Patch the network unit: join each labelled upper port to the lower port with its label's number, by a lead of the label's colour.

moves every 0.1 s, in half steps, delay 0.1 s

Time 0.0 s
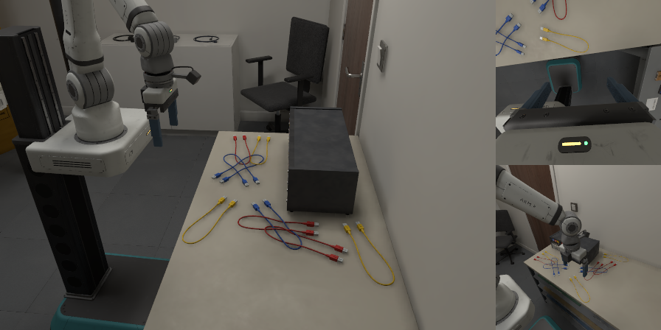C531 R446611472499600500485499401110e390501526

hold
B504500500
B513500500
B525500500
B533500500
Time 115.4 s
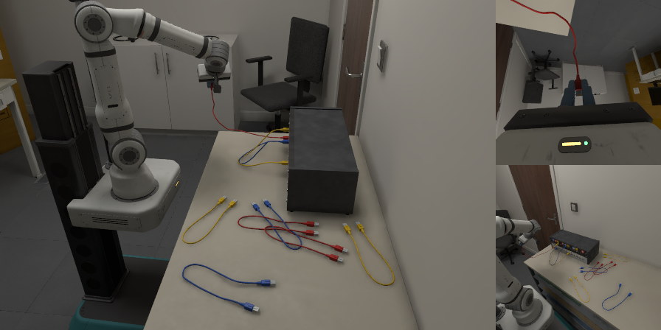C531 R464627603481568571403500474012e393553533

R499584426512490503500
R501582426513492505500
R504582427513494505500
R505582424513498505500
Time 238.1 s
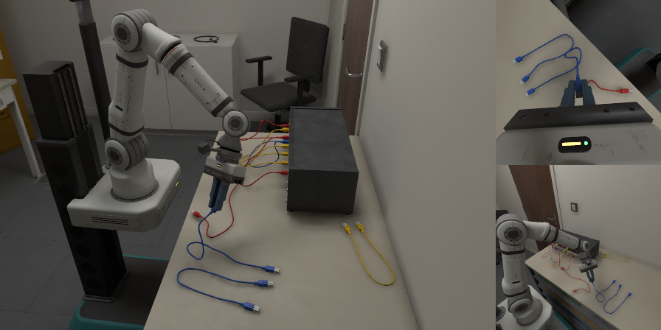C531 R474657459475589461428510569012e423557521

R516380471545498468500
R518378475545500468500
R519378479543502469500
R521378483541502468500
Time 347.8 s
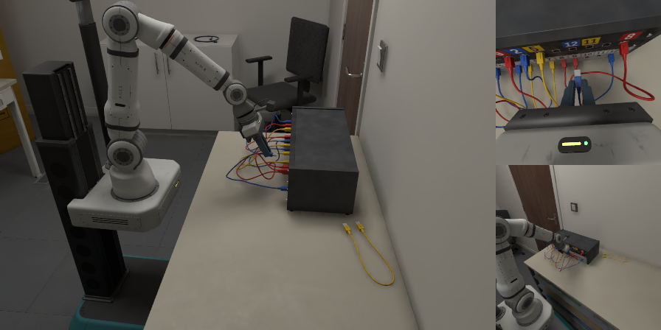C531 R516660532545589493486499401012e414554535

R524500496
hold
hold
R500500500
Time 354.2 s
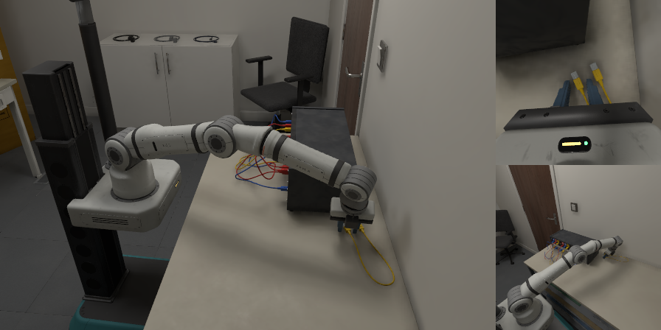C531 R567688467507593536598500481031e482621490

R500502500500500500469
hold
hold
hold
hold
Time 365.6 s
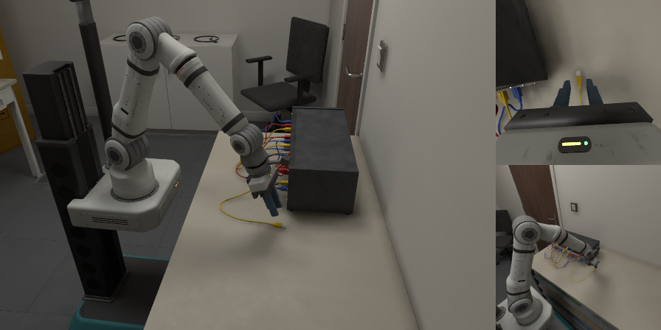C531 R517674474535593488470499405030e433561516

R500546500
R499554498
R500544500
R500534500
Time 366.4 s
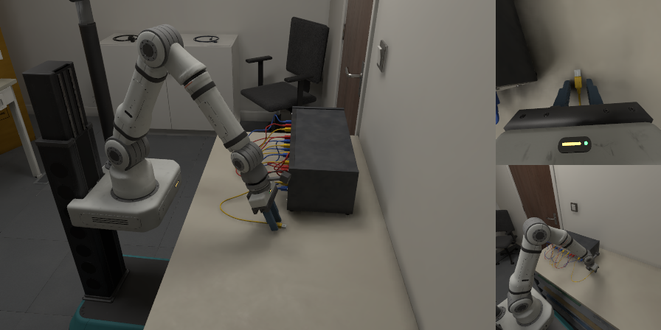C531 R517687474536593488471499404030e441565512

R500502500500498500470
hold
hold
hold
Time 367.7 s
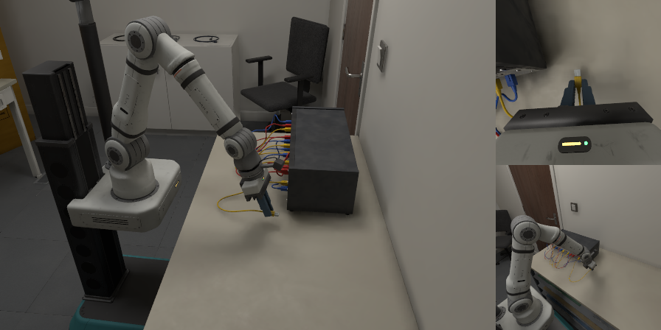C531 R510677479533594490472500404012e432560516

R409452582504492514500
R421460596503492512500
R439464608504492509500
R469468617502490506500
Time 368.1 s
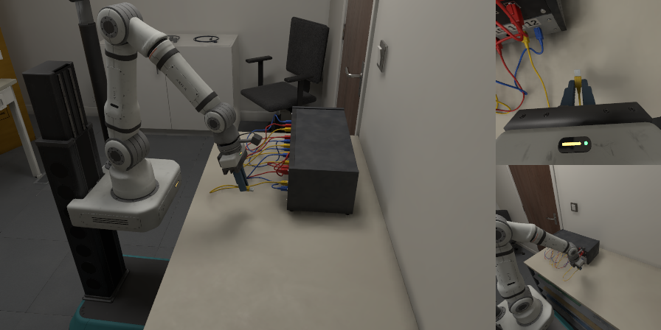C531 R492667497526596493477499403012e412554529

R499470622503488501500
R535474618500488496500
R563476602501488491500
R586482566502492488500
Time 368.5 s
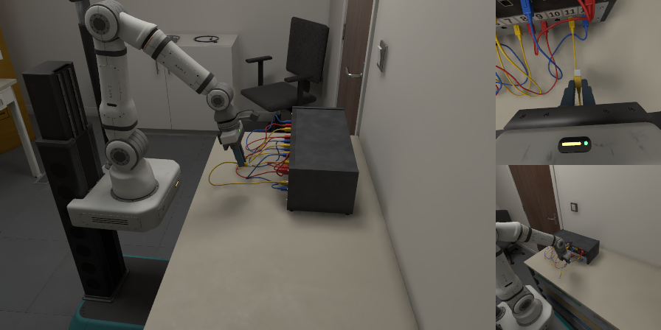C531 R495661522527596494485498401012e402553534

R598490526501496487500
R595500494499498487500
R580508479500500489500
R561508481499500492500
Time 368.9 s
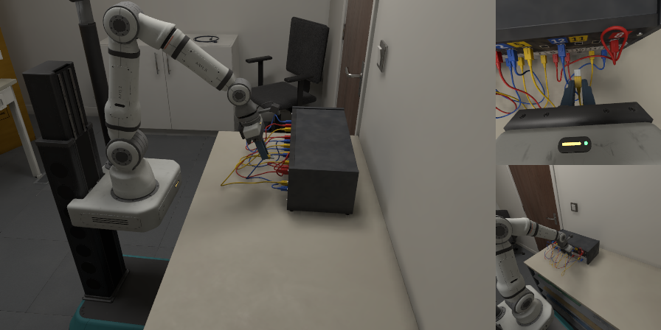C531 R514660526535594495488499401012e413554534

R544504490
R523500497
hold
hold
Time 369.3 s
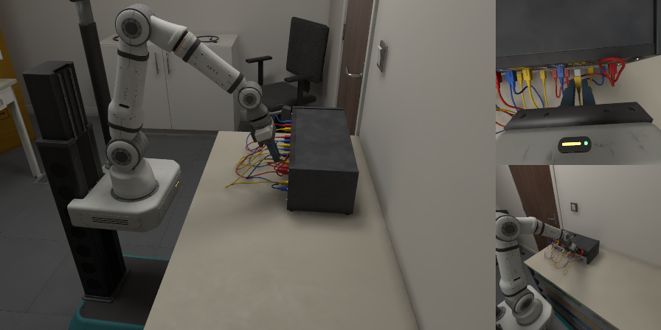C531 R521660524537593495488499401012e421555533

hold
hold
R504502500
R514502498501500502500
R521500498
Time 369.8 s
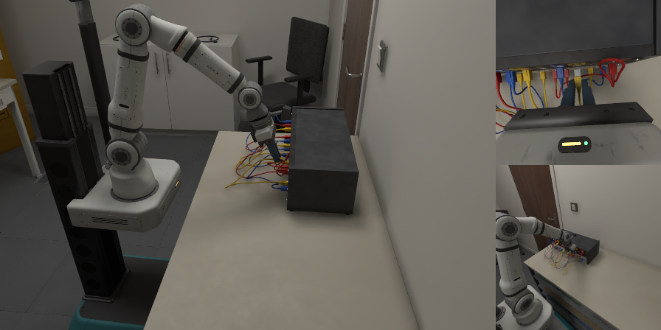C531 R522661524537593495488499401012e422555533

R524498496
R523500499
R521500498
R517500499
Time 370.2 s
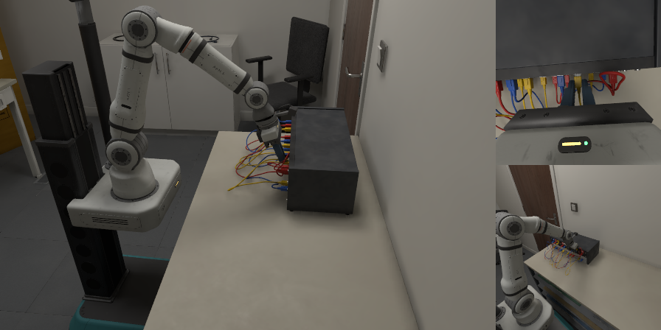C531 R526661523536593495488499401012e426556533

R517500499
R514500498
hold
hold
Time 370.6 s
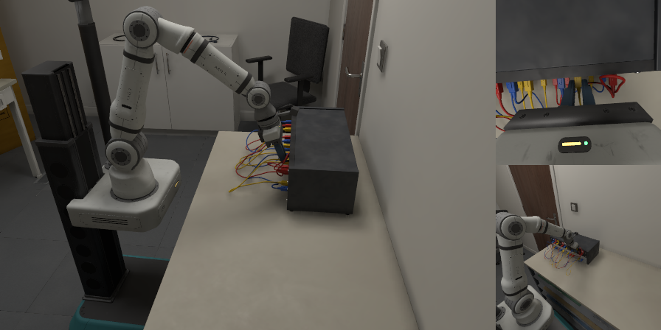C531 R527661523535593495488499401012e427557533

R515500500
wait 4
R503502501499500498500
R501502502500500496512
hold
hold
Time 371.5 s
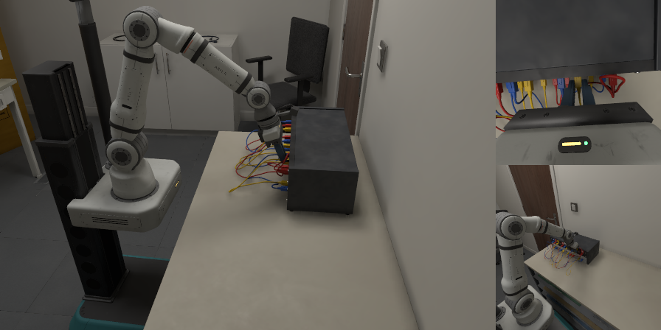C531 R527661523536593495488499401012e427557533

R500500500
R497494499
R490476502
R482456503499500498540
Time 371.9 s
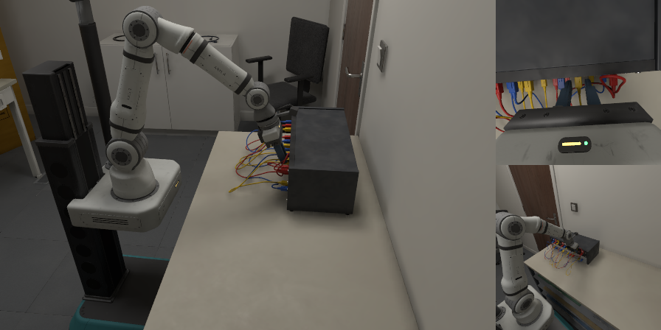C531 R527660523537593495488500401024e426557533

R471432512498502490540
R461420525497504482537
R454414535497502473500
R453416537496500471500
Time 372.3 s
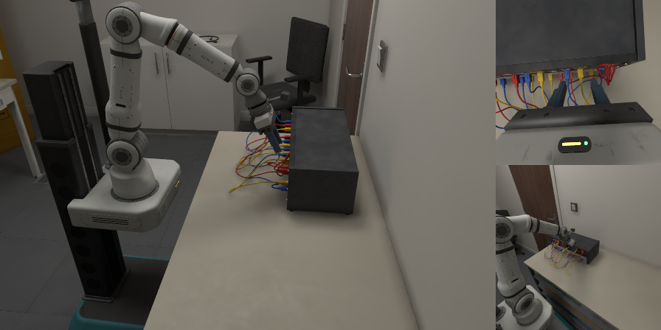C531 R521647526543590493486499401051e412553534

R459428532497500473500
R469446528497498477500
R480472519498498486500
R488492512499498492500
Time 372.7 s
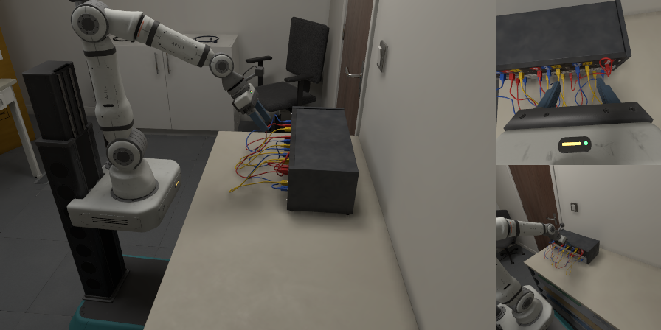C531 R512632533560579491487499401070e390553535

hold
R499502503
hold
hold
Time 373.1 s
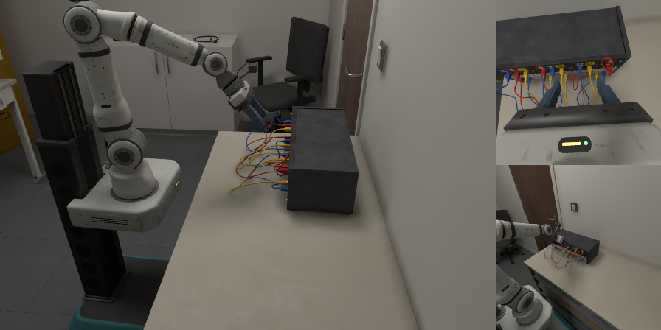C531 R511631535563577491487499401070e387553534

hold
hold
hold
hold
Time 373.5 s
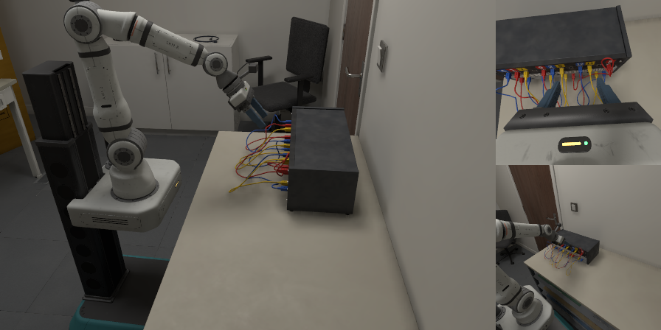C531 R511631535563577491487499401070e387553534

hold
hold
hold
hold
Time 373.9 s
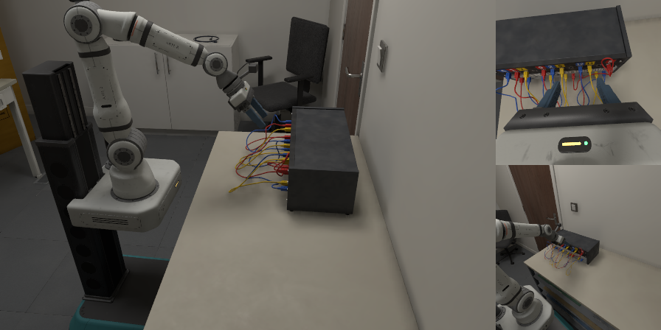C531 R511631535563577491487499401070e387553534

done
